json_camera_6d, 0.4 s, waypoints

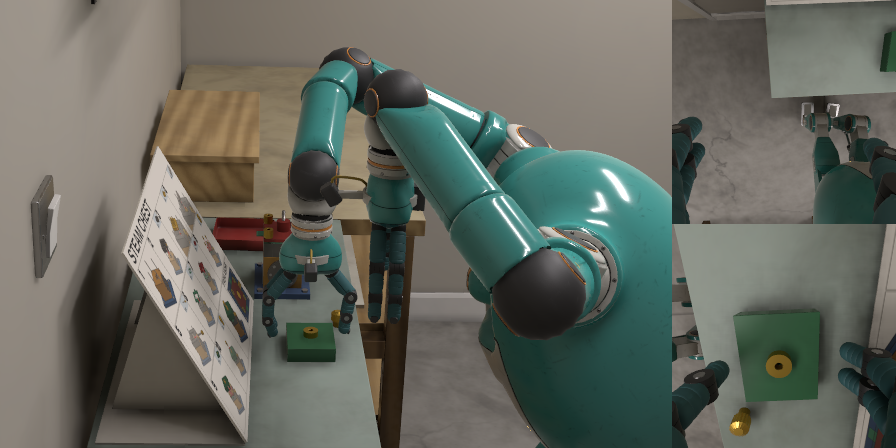R -41 149 1671, -4 93 37, -100 -1 -8, 90, tips 0 -54 146, 12 53 147, -12 53 147. L 60 74 1385, -4 93 37, 4 -37 93, 126, tips 0 75 145, 12 -74 147, -12 -74 147. Camera 792, 4 -93 -36
{"right": {"position": [-0.041, 0.149, 1.671], "rotation": [0.072, 0.374, -0.925, -0.997, -0.012, -0.082], "gripper": 0.090, "thumb": [0.000, -0.054, 0.146], "index": [0.012, 0.053, 0.147], "middle": [-0.012, 0.053, 0.147]}, "left": {"position": [0.060, 0.074, 1.385], "rotation": [-0.998, -0.054, 0.020, 0.039, -0.370, 0.928], "gripper": 0.126, "thumb": [0.000, 0.075, 0.145], "index": [0.012, -0.074, 0.147], "middle": [-0.012, -0.074, 0.147]}}

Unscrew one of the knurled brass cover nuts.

{"right": {"position": [-0.041, 0.141, 1.668], "rotation": [0.071, 0.375, -0.924, -0.997, -0.011, -0.081], "gripper": 0.090, "thumb": [0.000, -0.055, 0.146], "index": [0.012, 0.053, 0.146], "middle": [-0.012, 0.053, 0.147]}, "left": {"position": [0.060, 0.074, 1.385], "rotation": [-0.998, -0.054, 0.020, 0.039, -0.370, 0.928], "gripper": 0.126, "thumb": [0.000, 0.075, 0.145], "index": [0.012, -0.074, 0.147], "middle": [-0.012, -0.074, 0.147]}}
